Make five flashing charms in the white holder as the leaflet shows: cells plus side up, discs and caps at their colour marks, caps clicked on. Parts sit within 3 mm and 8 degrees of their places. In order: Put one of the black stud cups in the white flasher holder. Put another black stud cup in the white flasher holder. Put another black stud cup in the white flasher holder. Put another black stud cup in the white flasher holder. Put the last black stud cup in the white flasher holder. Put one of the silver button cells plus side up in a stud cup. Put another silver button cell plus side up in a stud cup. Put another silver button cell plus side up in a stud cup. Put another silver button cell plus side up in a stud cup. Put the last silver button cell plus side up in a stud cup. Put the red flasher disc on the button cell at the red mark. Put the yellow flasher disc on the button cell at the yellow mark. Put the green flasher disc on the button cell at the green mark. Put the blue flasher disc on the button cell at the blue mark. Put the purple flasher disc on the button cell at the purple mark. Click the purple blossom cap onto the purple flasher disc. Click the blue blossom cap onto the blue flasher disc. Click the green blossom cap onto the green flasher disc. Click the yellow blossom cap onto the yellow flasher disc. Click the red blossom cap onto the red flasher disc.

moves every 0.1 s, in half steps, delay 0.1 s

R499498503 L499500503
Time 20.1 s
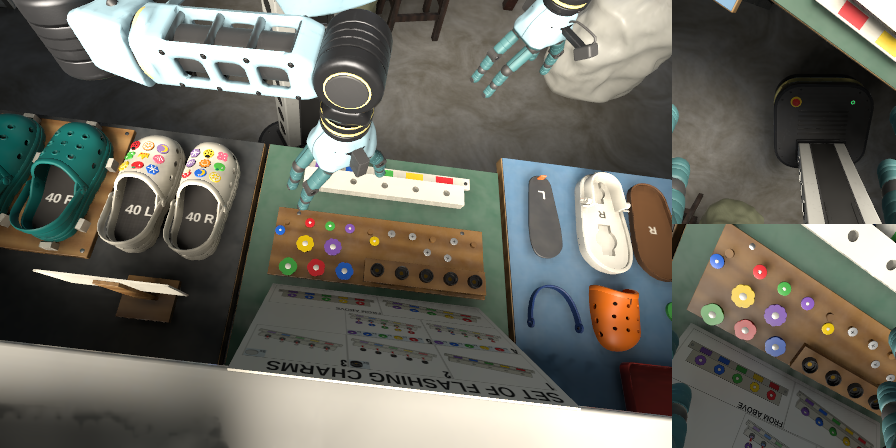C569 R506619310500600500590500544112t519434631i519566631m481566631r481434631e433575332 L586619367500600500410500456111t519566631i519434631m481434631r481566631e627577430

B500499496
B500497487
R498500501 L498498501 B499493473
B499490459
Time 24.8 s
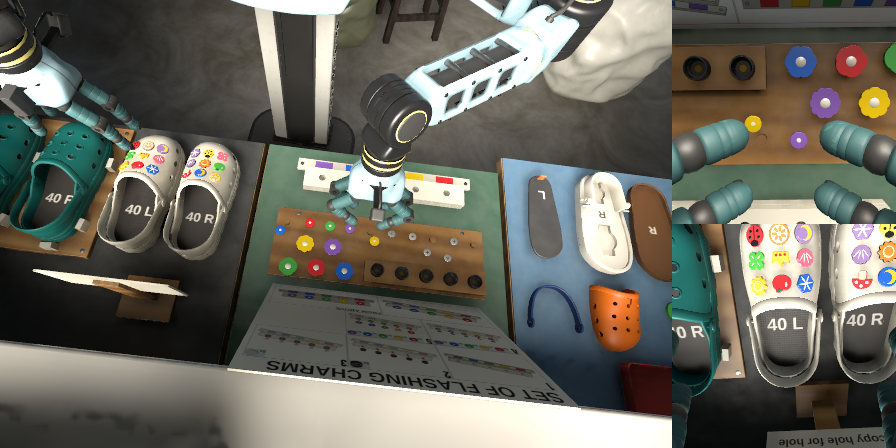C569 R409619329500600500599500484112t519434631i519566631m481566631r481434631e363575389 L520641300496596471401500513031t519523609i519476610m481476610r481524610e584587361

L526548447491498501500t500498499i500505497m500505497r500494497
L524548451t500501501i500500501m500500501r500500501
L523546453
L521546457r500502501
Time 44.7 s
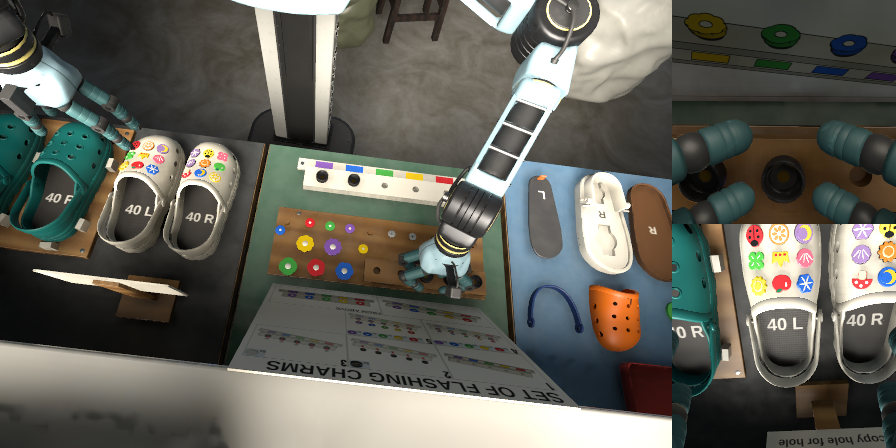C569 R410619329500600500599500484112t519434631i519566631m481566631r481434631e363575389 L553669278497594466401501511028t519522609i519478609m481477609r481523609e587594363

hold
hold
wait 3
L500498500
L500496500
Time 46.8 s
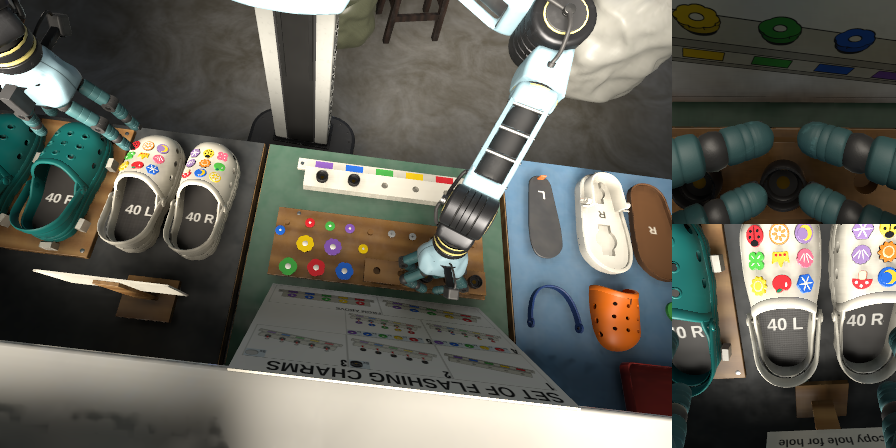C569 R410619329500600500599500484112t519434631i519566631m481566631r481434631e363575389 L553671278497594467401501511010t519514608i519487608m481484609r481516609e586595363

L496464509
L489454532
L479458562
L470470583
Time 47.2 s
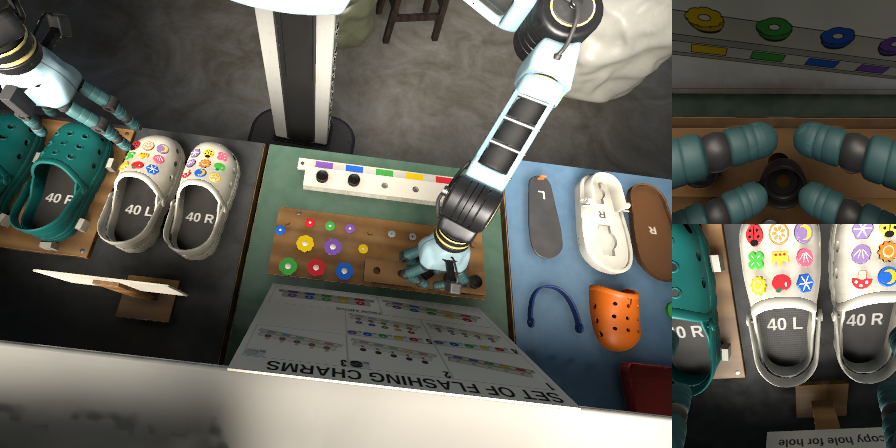C569 R410619329500600500599500484112t519434631i519566631m481566631r481434631e363575389 L553666280497594466401501511006t519512607i519489607m481484609r481516609e588593365

L466484595
L464494596
L465500598
L465500598
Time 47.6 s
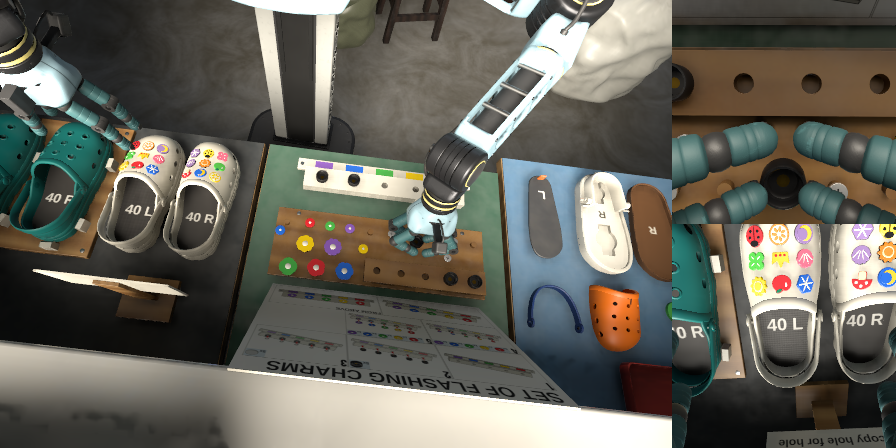C569 R410619329500600500599500484112t519434631i519566631m481566631r481434631e363575389 L547662296497594466401501511006t519512607i519489607m481484609r481516609e594592373

L465500600
L464500599
L464500599
L465504598
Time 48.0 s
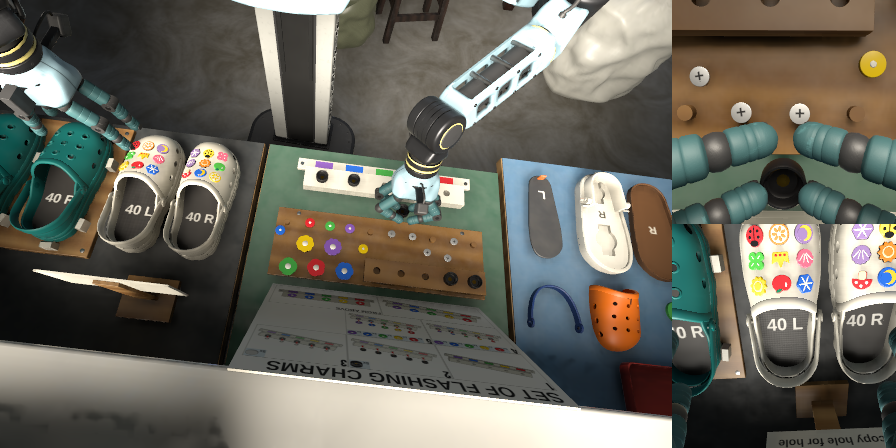C569 R410619329500600500599500484112t519434631i519566631m481566631r481434631e363575389 L541662313497594466401501511006t519512607i519489607m481484609r481516609e598591380

L466510595
L474522576
L481530553
L490526527
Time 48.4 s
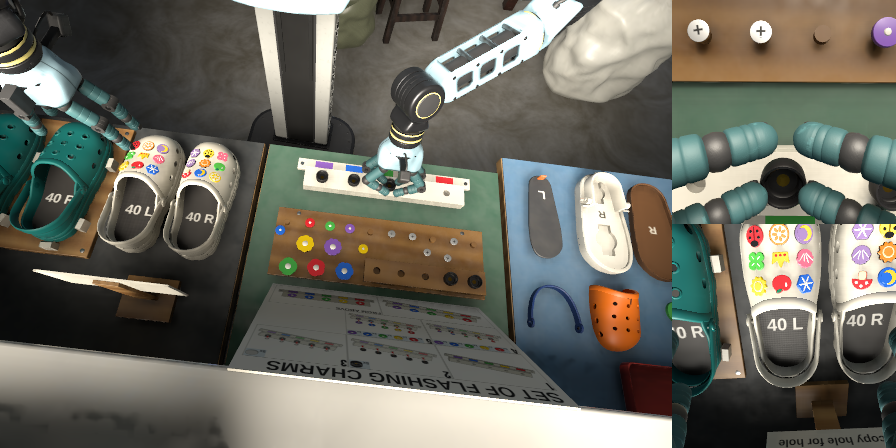C569 R410619329500600500599500484112t519434631i519566631m481566631r481434631e363575389 L536665327497594466401501511006t519512607i519489607m481484609r481516609e600592385

L496514512
hold
hold
hold
L500500504
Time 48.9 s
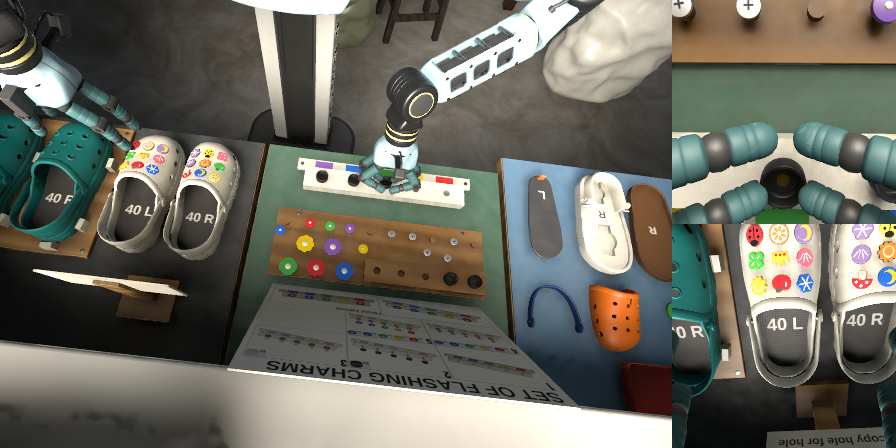C569 R410619329500600500599500484112t519434631i519566631m481566631r481434631e363575389 L535667329497594466401501511006t519512607i519489607m481484609r481516609e600592385

L501502506
L501504506
L500504504
L499510503
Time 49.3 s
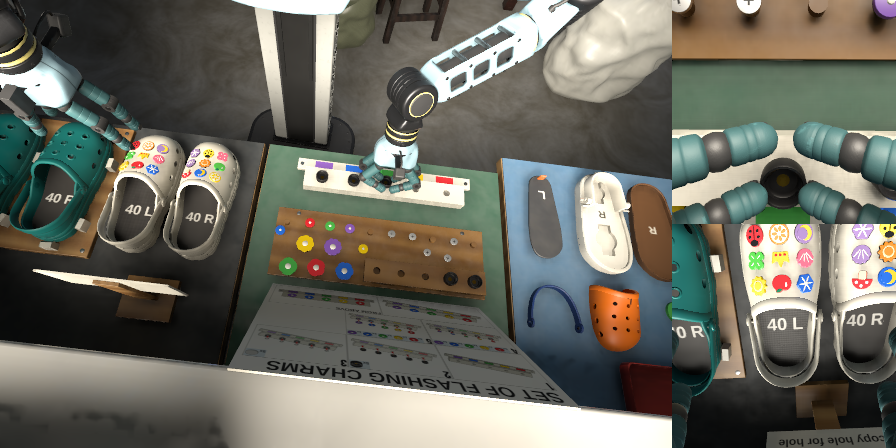C569 R410619329500600500599500484112t519434631i519566631m481566631r481434631e363575389 L535668330497594466401501511006t519512607i519489607m481484609r481516609e600592385

L499516503
hold
hold
hold
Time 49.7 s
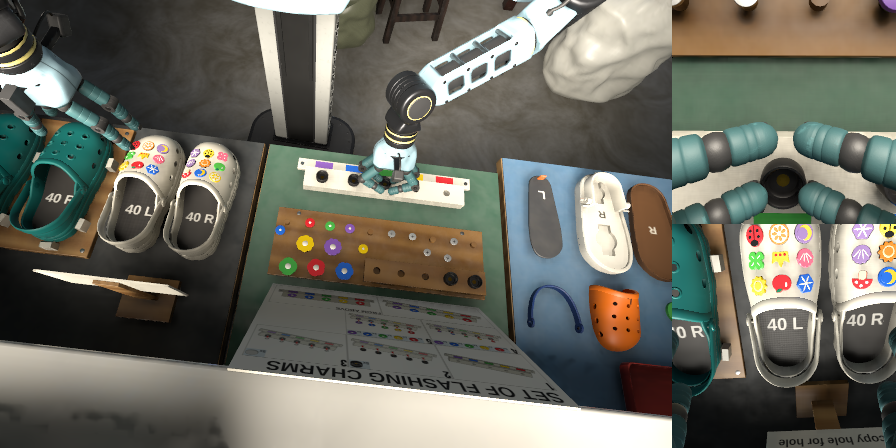C569 R410619329500600500599500484112t519434631i519566631m481566631r481434631e363575389 L535670330497594466401501511006t519512607i519489607m481484609r481516609e600593385

hold
Lt500501500i500499500m500504497r500497497
L500498500t500505501i500495502m500500499r500501499
L500496500t500509501i500490502m500495499r500505499
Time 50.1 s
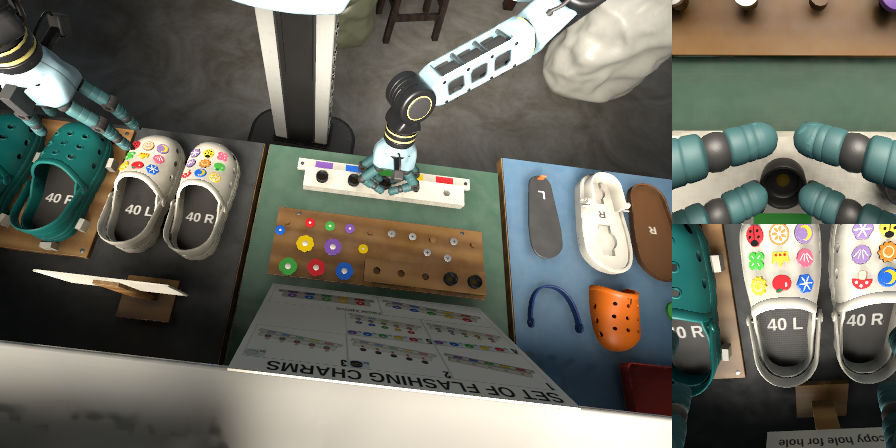C569 R410619329500600500599500484112t519434631i519566631m481566631r481434631e363575389 L535670330497594466401501511007t519512608i519489607m481484609r481516609e600593385

Lt500509501i500489502m500493500r500507500
hold
hold
Lr500501500
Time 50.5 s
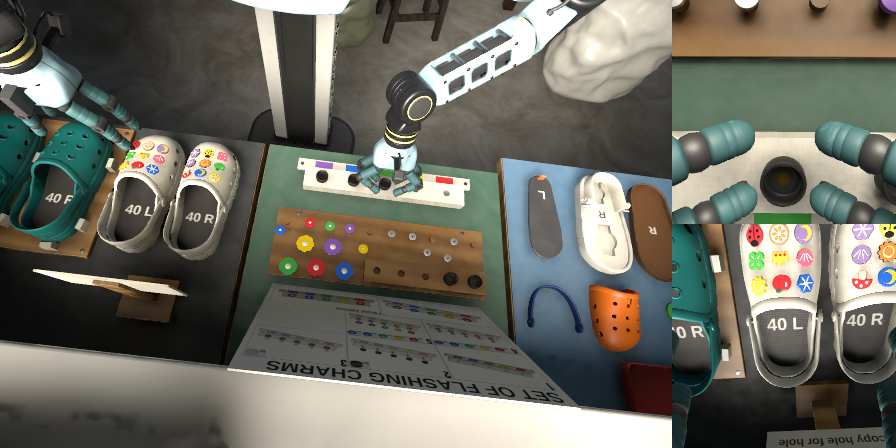C569 R410619329500600500599500484112t519434631i519566631m481566631r481434631e363575389 L535670330497594467401501511027t519522609i519478609m481478609r481522609e600593385

L499498503
L501486502
L504476495
L522474463
L542484426
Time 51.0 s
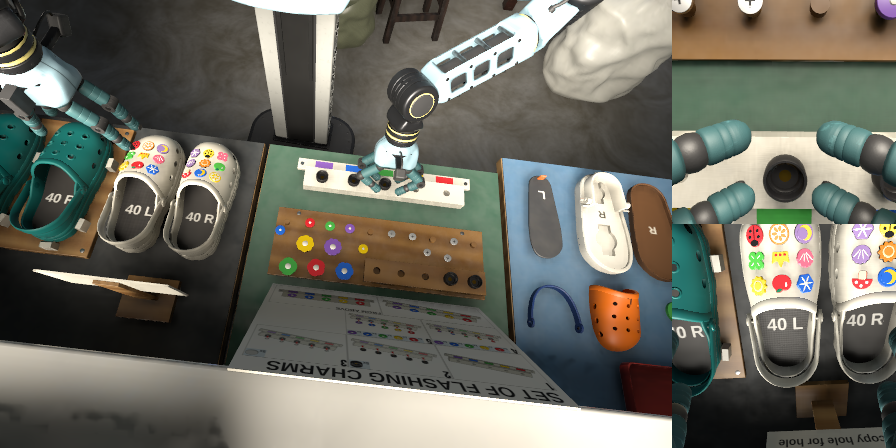C569 R410619329500600500599500484112t519434631i519566631m481566631r481434631e363575389 L535668330497594466401501511029t519522609i519477609m481477609r481523609e600592385

L558492398
L566496388
L568496387e488492465
L568498387e481498460
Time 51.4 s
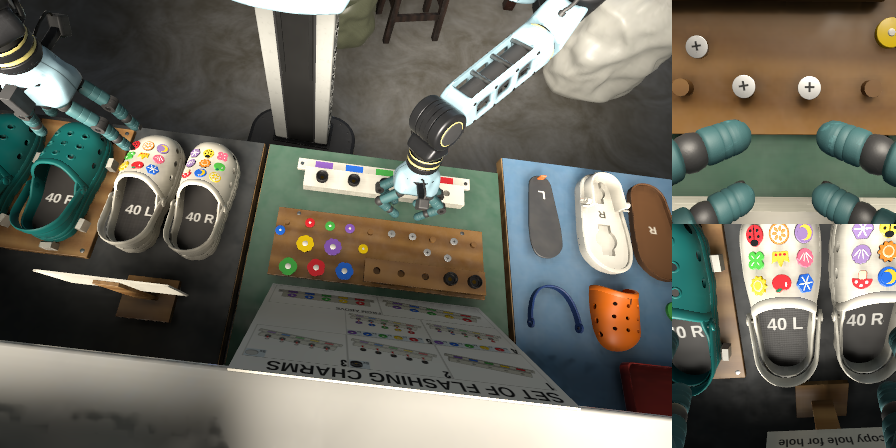C569 R410619329500600500599500484112t519434631i519566631m481566631r481434631e363575389 L545666313497594467401500511029t519522609i519477609m481477609r481523609e599592383

L568496387e478496452
L568498387
L567496386
L565498391
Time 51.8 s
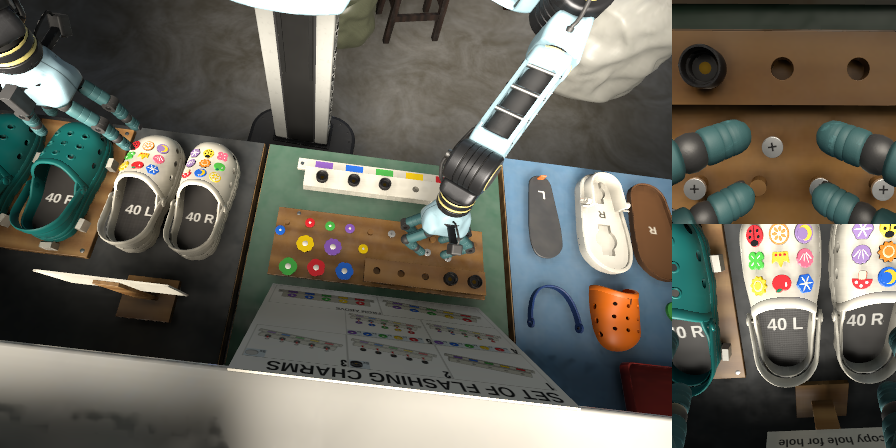C569 R410619329500600500599500484112t519434631i519566631m481566631r481434631e363575389 L557666293496594467401500512029t519522609i519477609m481477609r481523609e596591376

L552500411
L538502435
L522502466
hold
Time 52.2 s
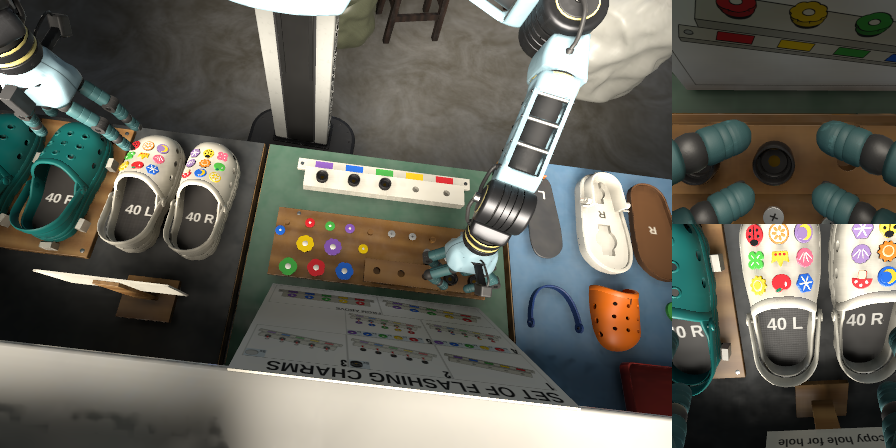C569 R410619329500600500599500484112t519434631i519566631m481566631r481434631e363575389 L565667278496594467401500512029t519522609i519477609m481477609r481523609e590593367

hold
hold
L498498501
L498500501
L498506501
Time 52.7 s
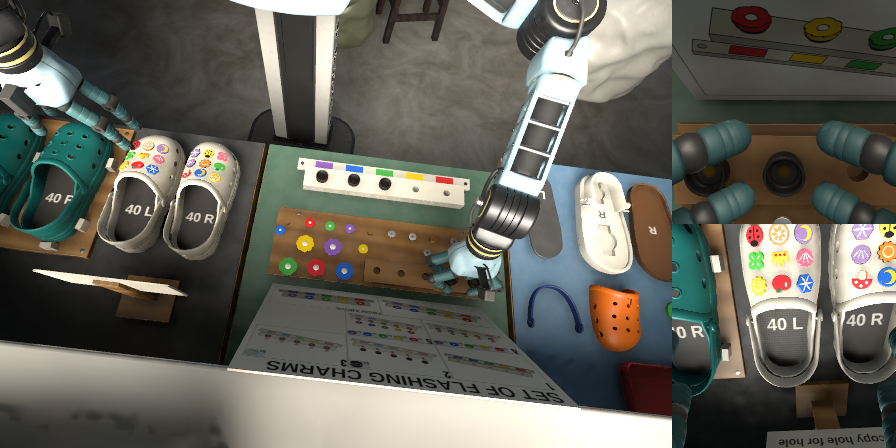C569 R410619329500600500599500484112t519434631i519566631m481566631r481434631e363575389 L566667277497594466401501511029t519522609i519477609m481477609r481523609e589593366

L500514500
L500520500
L501520502
L499514503
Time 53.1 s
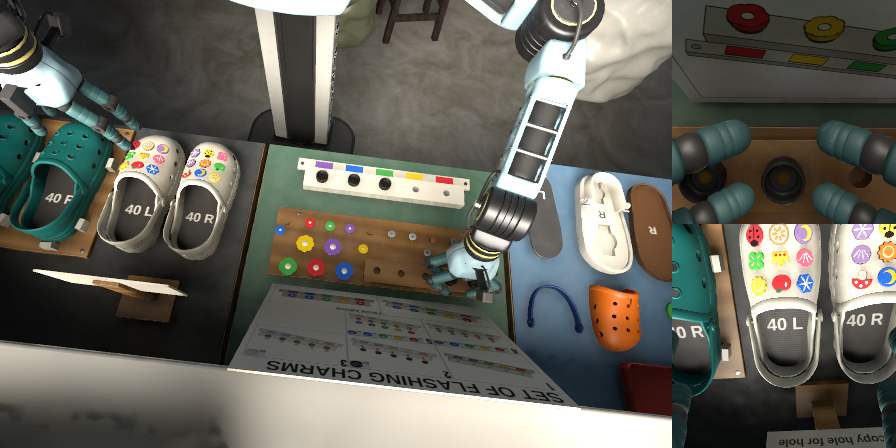C569 R410619329500600500599500484112t519434631i519566631m481566631r481434631e363575389 L566669277497594466401501511029t519522609i519477609m481477609r481523609e589594366

hold
hold
hold
Lt500494500i500506500m500506500r500494500
L499500503t500496500i500503500m500503500r500497500
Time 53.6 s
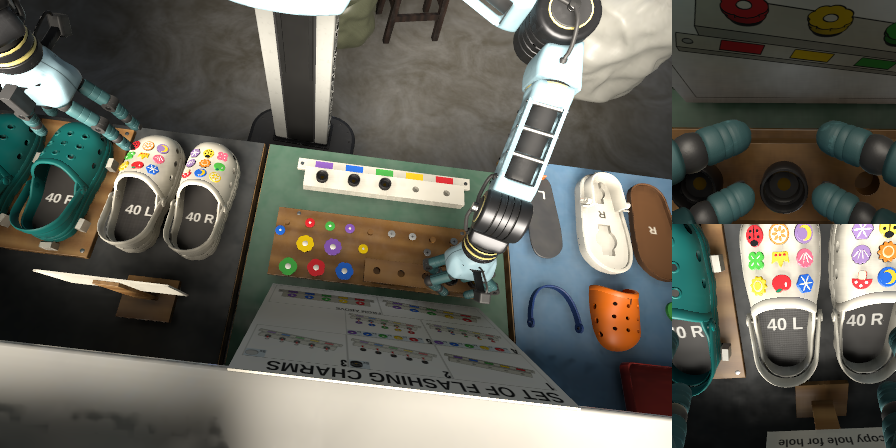C569 R410619329500600500599500484112t519434631i519566631m481566631r481434631e363575389 L566671277497594466401501511029t519522609i519477609m481477609r481523609e588594365

Lt500498499i500504498m500504498r500496498
Lt500495500i500505500m500505500r500495500
hold
Li500504501m500501501r500498501
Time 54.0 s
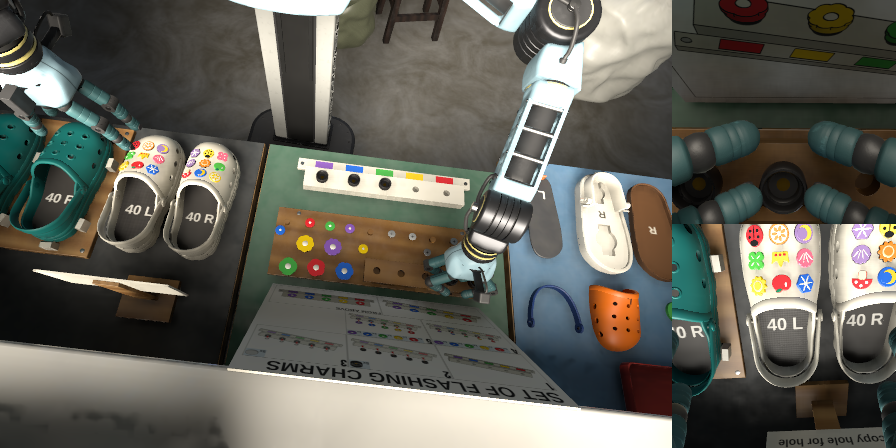C569 R410619329500600500599500484112t519434631i519566631m481566631r481434631e363575389 L566671277497594466401501511019t519518608i519482608m481482608r481518608e588594365

Lt500497500i500505500m500498500r500502500
Lt500499499i500502499m500502499r500497499
Lt500498499i500503498m500505498r500495498
L498496501i500502498
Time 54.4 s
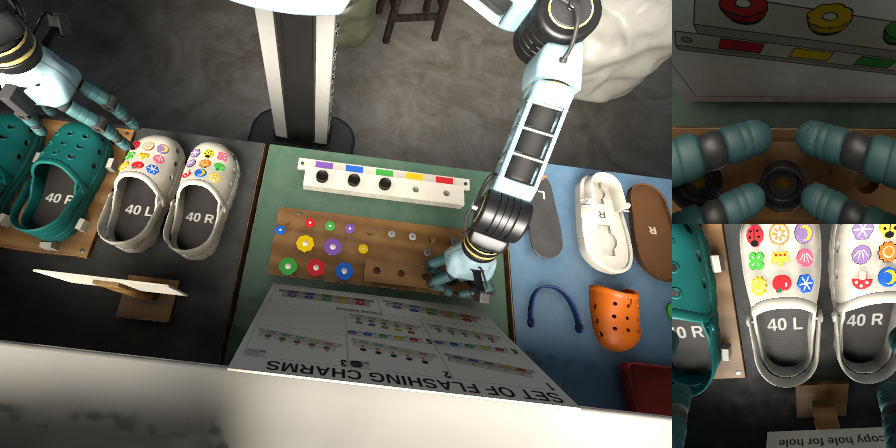C569 R410619329500600500599500484112t519434631i519566631m481566631r481434631e363575389 L566671277497594467401501511009t519513608i519487608m481483608r481516608e588594365

L498480504
L496462509m500505498
L492452533
L485456560
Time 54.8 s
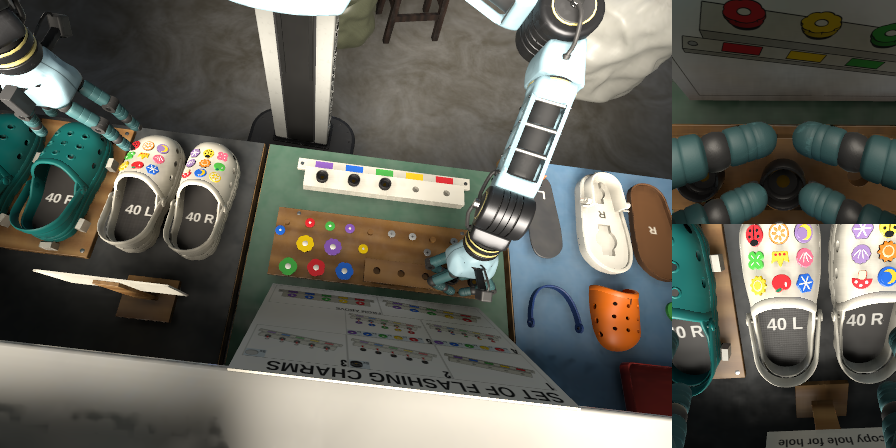C569 R410619329500600500599500484112t519434631i519566631m481566631r481434631e363575389 L566667278497594466401501511006t519511608i519489607m481484609r481516609e589593366

L479472582
L476484592
L473496595
L474498597
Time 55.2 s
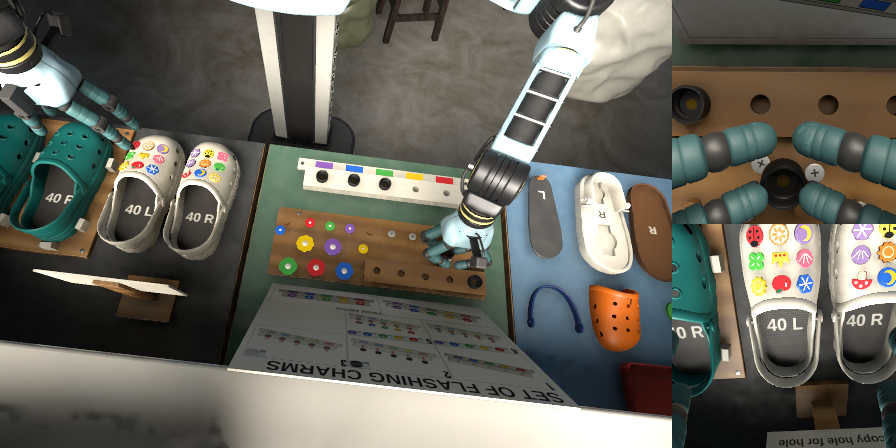C569 R410619329500600500599500484112t519434631i519566631m481566631r481434631e363575389 L563663289497594466401501511006t519511608i519489607m481484609r481516609e595591375

L474500597
L474498597
L474500597
L474500597
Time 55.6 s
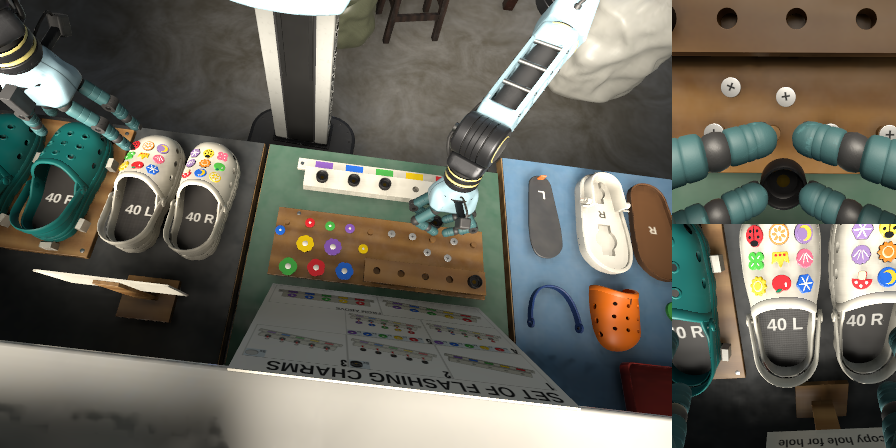C569 R410619329500600500599500484112t519434631i519566631m481566631r481434631e363575389 L558662307497594466401501511006t519511608i519489607m481484609r481516609e600591386

L474504597
L475508594
L480520575
L485530553
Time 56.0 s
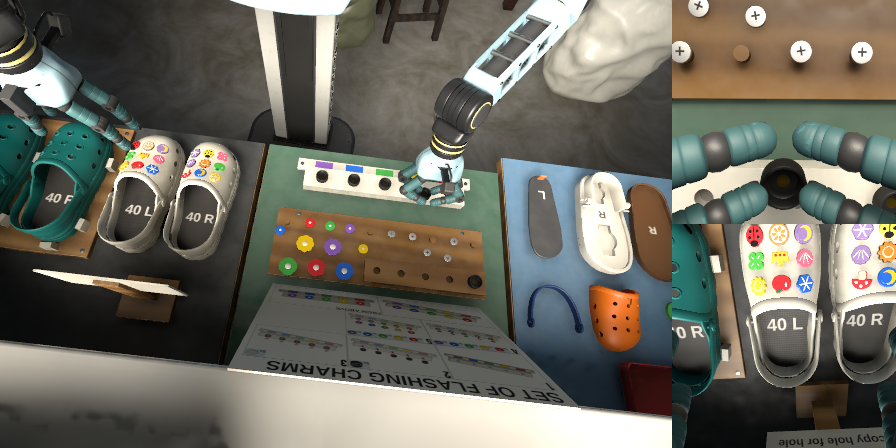C569 R410619329500600500599500484112t519434631i519566631m481566631r481434631e363575389 L554663323497594466401501511006t519511608i519489607m481484609r481516609e603590396

L491526528
hold
L499504505
hold
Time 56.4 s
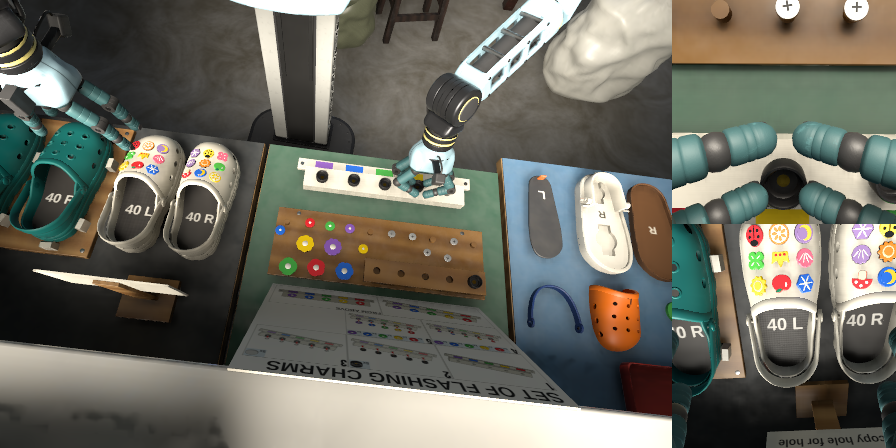C569 R410619329500600500599500484112t519434631i519566631m481566631r481434631e363575389 L552667327497594466401501511006t519511608i519489607m481484609r481516609e603589399

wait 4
Lr500495497
hold
L500500504
L500502504
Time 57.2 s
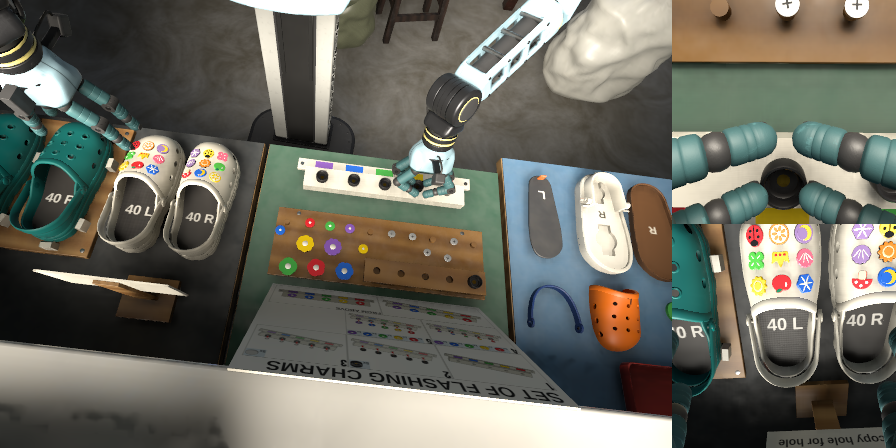C569 R410619329500600500599500484112t519434631i519566631m481566631r481434631e363575389 L553667328497594466401501511006t519511608i519489607m481484609r481516609e603589399

L500504504
L499506503
L499512503
L499516503
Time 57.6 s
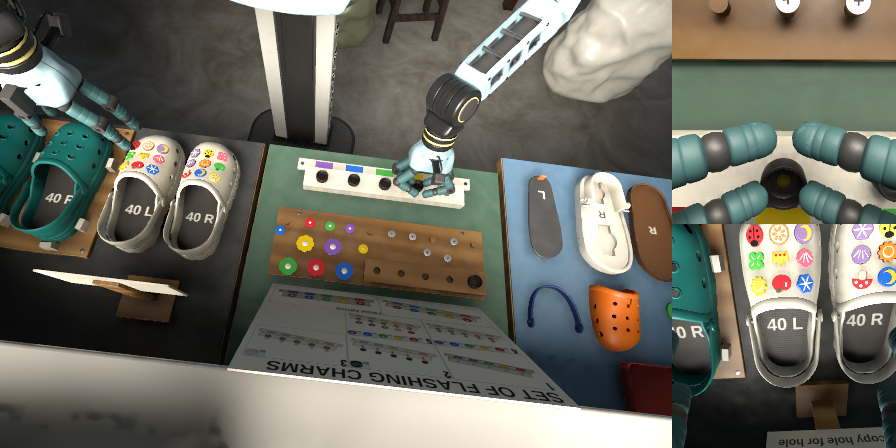C569 R410619329500600500599500484112t519434631i519566631m481566631r481434631e363575389 L553668328497594466401501511006t519511608i519489607m481484609r481516609e603589399

hold
hold
L501500502
hold
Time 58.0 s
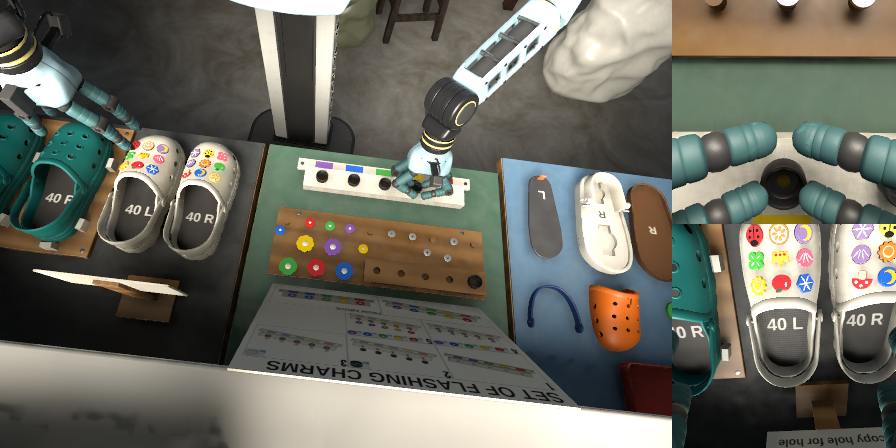C569 R410619329500600500599500484112t519434631i519566631m481566631r481434631e363575389 L553670328497594467401501511006t519511608i519489607m481484609r481516609e603590398

hold
hold
L498498501
L498496501t500501500i500499500m500503498r500497498
Lt500506501i500494501m500499499r500501499
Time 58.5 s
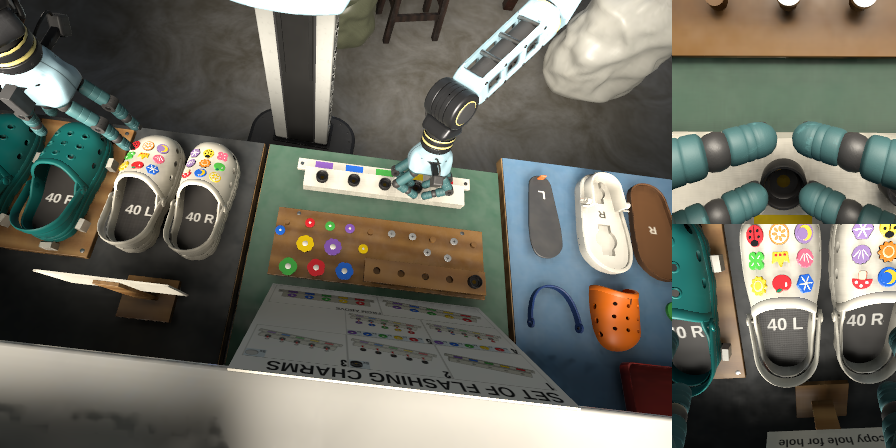C569 R410619329500600500599500484112t519434631i519566631m481566631r481434631e363575389 L553670328497594467401501511006t519511608i519489607m481484609r481516609e603590398

Lt500510501i500490502m500494500r500506500
Lt500509501i500490502m500493500r500507500
hold
hold
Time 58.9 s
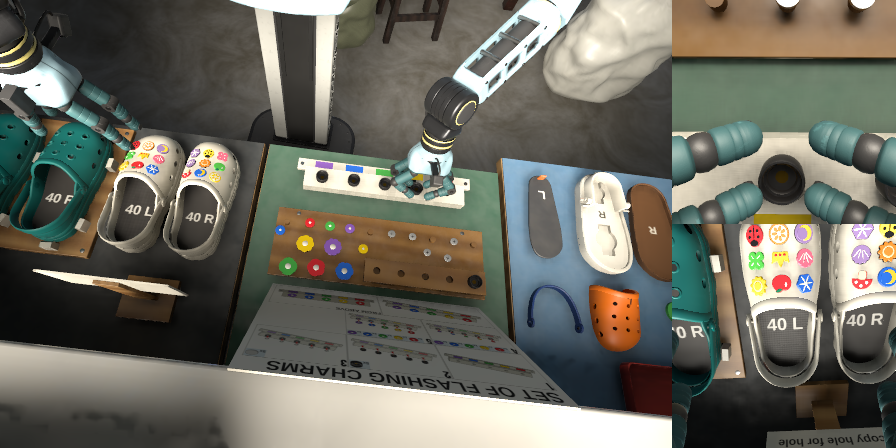C569 R410619329500600500599500484112t519434631i519566631m481566631r481434631e363575389 L553670328497594466401501511023t519520609i519481608m481480609r481520609e603590398

L501486502t500501500m500499500r500501500
L504474495
L518472464
L536482427
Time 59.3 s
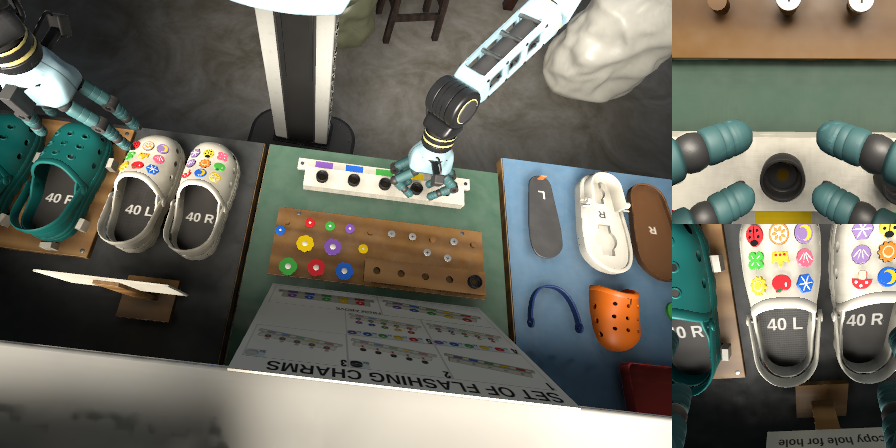C569 R410619329500600500599500484112t519434631i519566631m481566631r481434631e363575389 L553668328497594466401501511028t519522609i519478609m481477609r481523609e603589399

L550492400
L554498391
L554498388
L554496388e479506431
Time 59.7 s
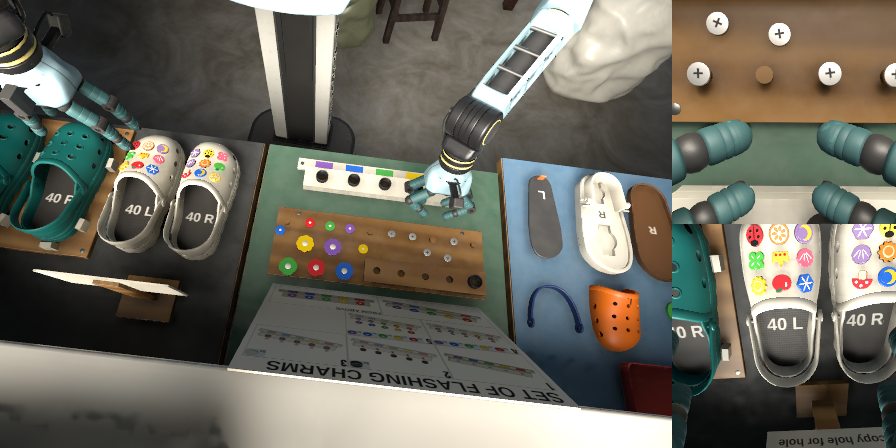C569 R410619329500600500599500484112t519434631i519566631m481566631r481434631e363575389 L560666313497594467401500512028t519523609i519478609m481477609r481523609e602590392

L554496388e474502429
L557496389e469504428
L557498389e462504420
L555498393
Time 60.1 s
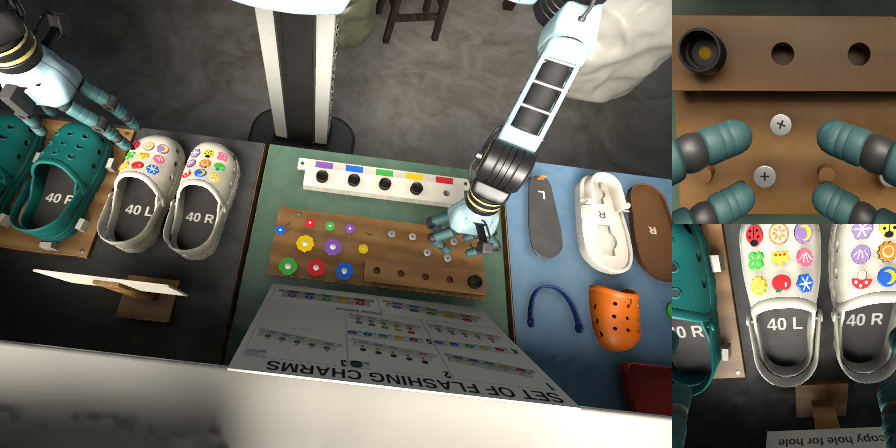C569 R410619329500600500599500484112t519434631i519566631m481566631r481434631e363575389 L569666294496594467401500512028t519523609i519478609m481477609r481523609e598591380

L544500411
L533500434
L518502464
hold
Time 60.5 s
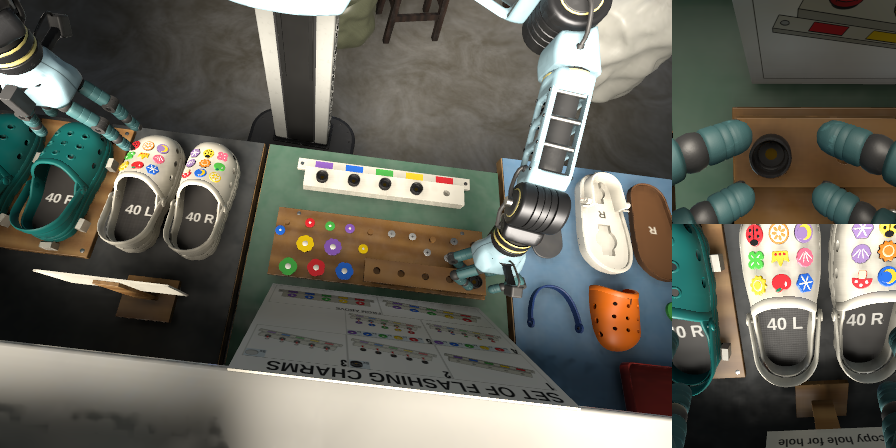C569 R410619329500600500599500484112t519434631i519566631m481566631r481434631e363575389 L577667278496594467401500512028t519523609i519478609m481477609r481523609e591592369

hold
hold
hold
L499506503
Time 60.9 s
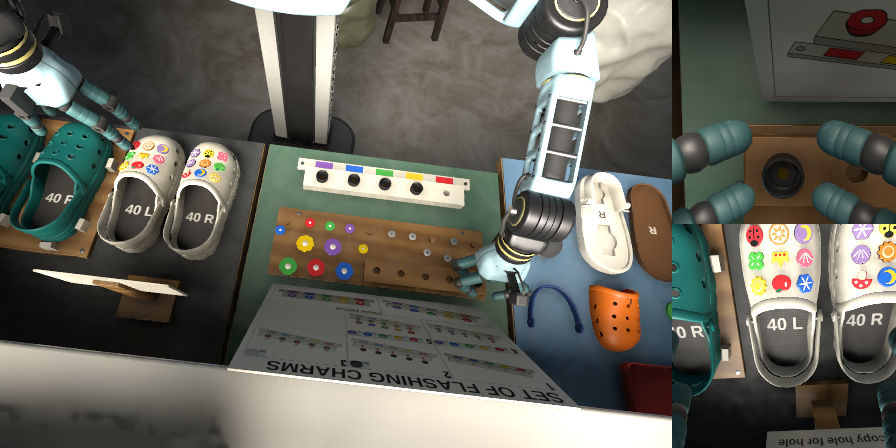C569 R410619329500600500599500484112t519434631i519566631m481566631r481434631e363575389 L578667276497594467401500511028t519523609i519478609m481477609r481523609e590593367

L501514502
L501520502
L498520501
hold
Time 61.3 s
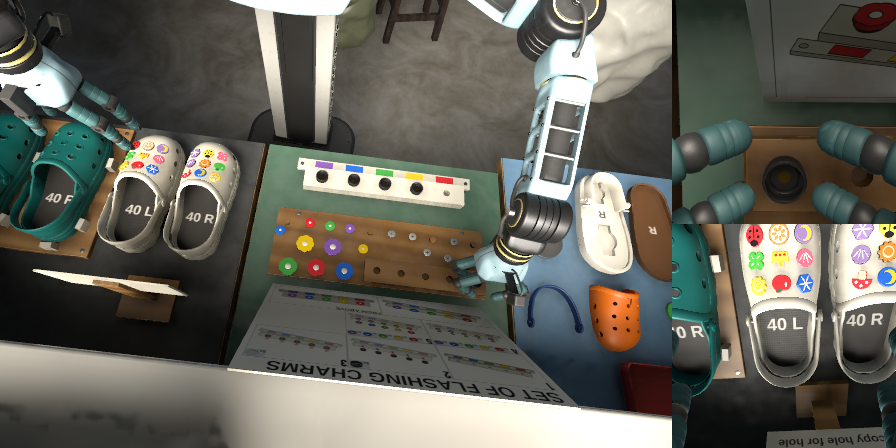C569 R410619329500600500599500484112t519434631i519566631m481566631r481434631e363575389 L579669275497594466401501511028t519523609i519478609m481477609r481523609e589593367

hold
L499500503
hold
hold
Lt500489500i500511500m500511500r500489500
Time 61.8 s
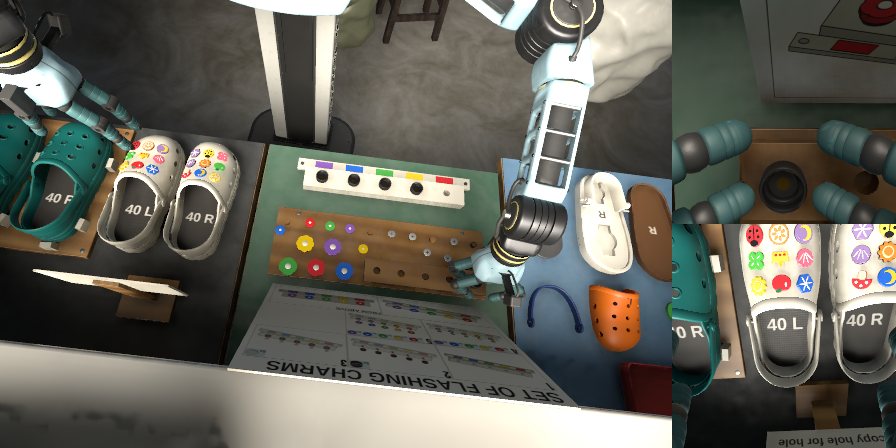C569 R410619329500600500599500484112t519434631i519566631m481566631r481434631e363575389 L578671275497594466401501511028t519523609i519478609m481477609r481523609e589594366

L499500503t500498499i500503499m500502499r500497499
Lt500497500i500504500m500503500r500496500
Lt500495500i500505500
Lt500495500i500505500m500500501r500500501
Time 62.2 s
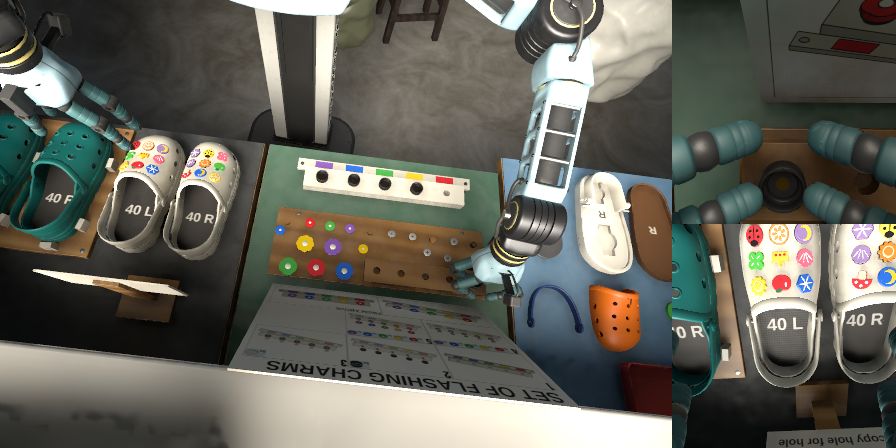C569 R410619329500600500599500484112t519434631i519566631m481566631r481434631e363575389 L578671276497594466401501511018t519518609i519483609m481481608r481518609e589594366

Lt500495500i500505500r500501500
Lt500501499i500501499m500502499r500497499
Lt500500499i500501498m500505498r500495498
Lm500504498r500495498
L501496502t500498499i500503498m500505498r500494498
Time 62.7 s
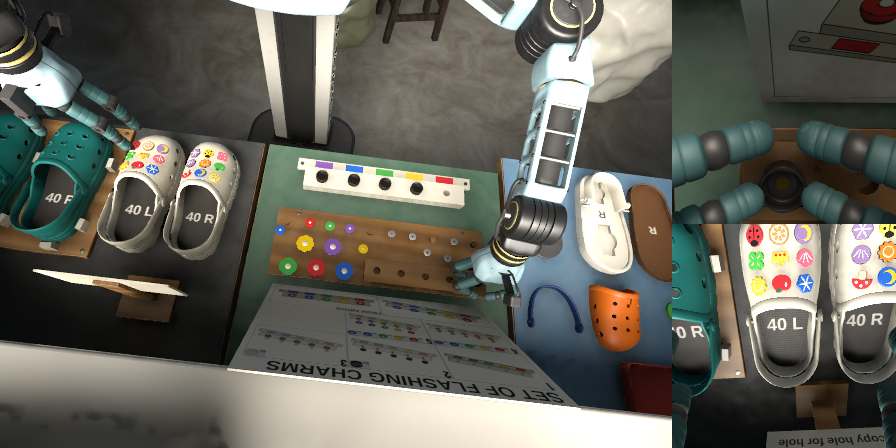C569 R410619329500600500599500484112t519434631i519566631m481566631r481434631e363575389 L578671276497594466401501511009t519513608i519488608m481483608r481516608e589594366

L499480503i500502499
L499462510
L493452539r500496498
L488456573
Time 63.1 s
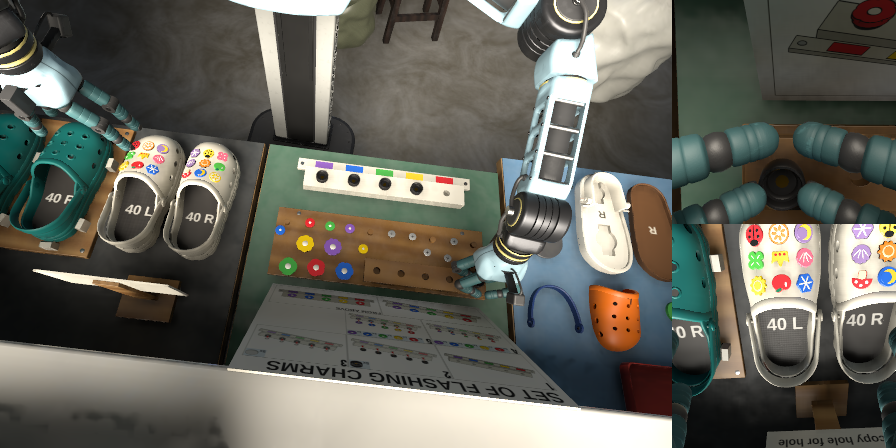C569 R410619329500600500599500484112t519434631i519566631m481566631r481434631e363575389 L578667276497594466401501511005t519512607i519490607m481483609r481515609e590593367

L482472599
L481486609
L481496612501500502500
L480498615
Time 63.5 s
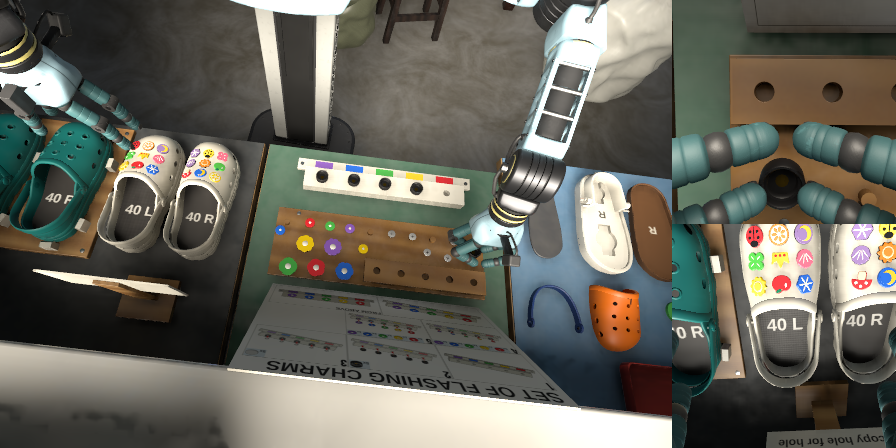C569 R410619329500600500599500484112t519434631i519566631m481566631r481434631e363575389 L576663292497594465401501511005t519512607i519490607m481483609r481515609e598591380

L478500616
L479500617
L480504615
L482510611
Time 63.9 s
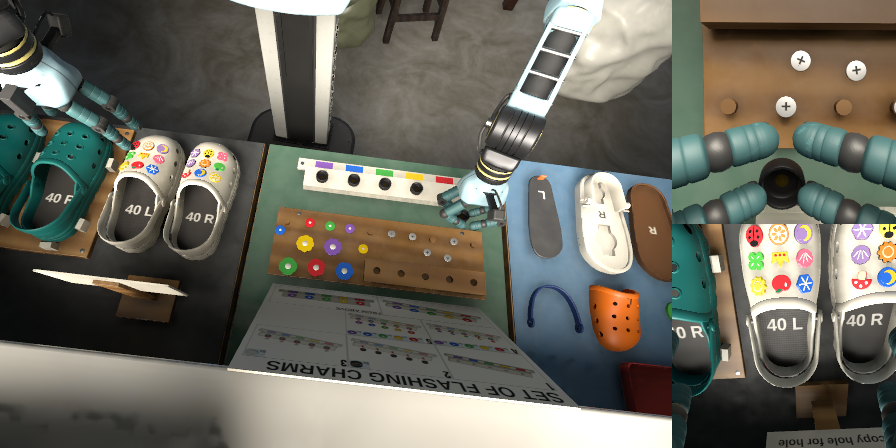C569 R410619329500600500599500484112t519434631i519566631m481566631r481434631e363575389 L573663311497594465401501511005t519512607i519490607m481483609r481515609e603589396

L485522588
L489530560
L493526532
hold
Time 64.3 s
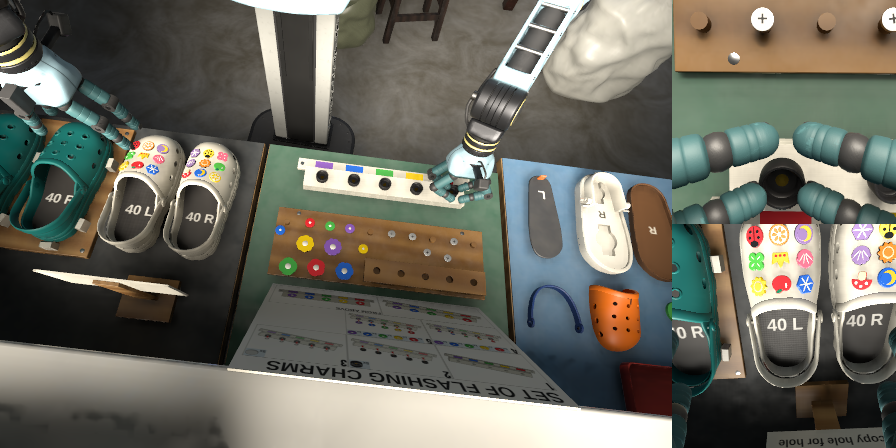C569 R410619329500600500599500484112t519434631i519566631m481566631r481434631e363575389 L570666325497594466401501511005t519512607i519490607m481483609r481515609e604588408

hold
hold
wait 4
L498500504
L497502507
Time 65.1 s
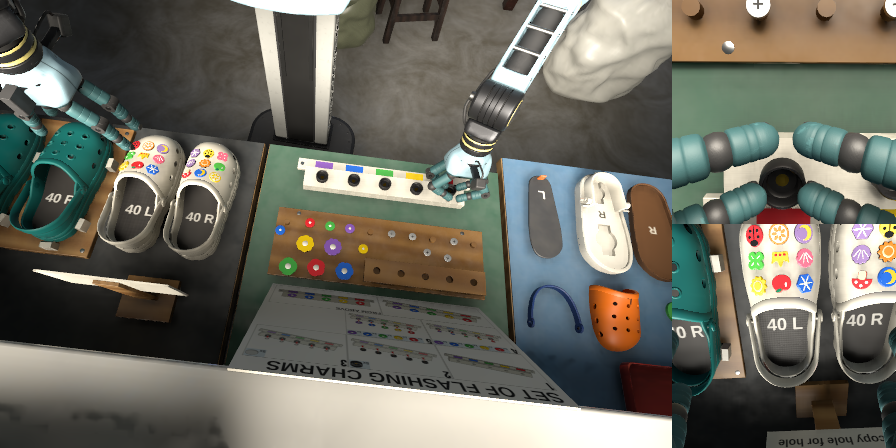C569 R410619329500600500599500484112t519434631i519566631m481566631r481434631e363575389 L570667326496594466401500511005t519512607i519490607m481483609r481515609e604588408

hold
L499504505
L499510503
L499516503
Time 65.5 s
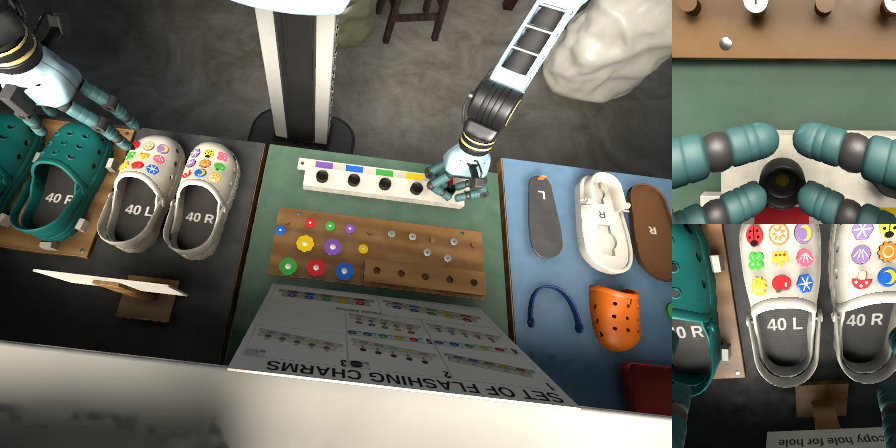C569 R410619329500600500599500484112t519434631i519566631m481566631r481434631e363575389 L570668326496594466401500511005t519512607i519490607m481483609r481515609e604587408

L498514501
hold
hold
hold
